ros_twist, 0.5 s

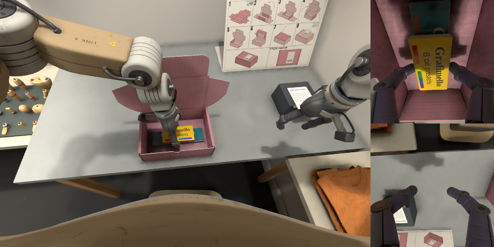R 314 -308 156, 11 0 -99, -1 100 0, 50, tips 0 -34 146, 0 33 146. L 347 28 43, 1 -17 -99, 100 9 -1, 53, tips 0 35 146, 0 -35 147. Base. Head 0 60. Camera 88 -2 564, 50 0 -87, 0 -100 0

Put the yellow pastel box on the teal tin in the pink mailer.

right_twist: {linear: {x: -0.001, y: 0.000, z: 0.000}, angular: {x: 0.00, y: 0.00, z: 0.00}}
right_gripper: {position: 0.050}
right_thumb: {thumb_x: 0.000, thumb_y: 0.000, thumb_z: 0.000}
right_index: {index_x: 0.000, index_y: 0.000, index_z: 0.000}
left_twist: {linear: {x: 0.002, y: -0.001, z: -0.013}, angular: {x: 0.00, y: 0.00, z: 0.00}}
left_gripper: {position: 0.052}
left_thumb: {thumb_x: 0.000, thumb_y: 0.023, thumb_z: 0.004}
left_index: {index_x: 0.000, index_y: -0.034, index_z: 0.006}
cmd_vel: {linear: {x: 0.000, y: 0.000}, angular: {z: 0.000}}
head: {pan: 0.00, tilt: 0.00}
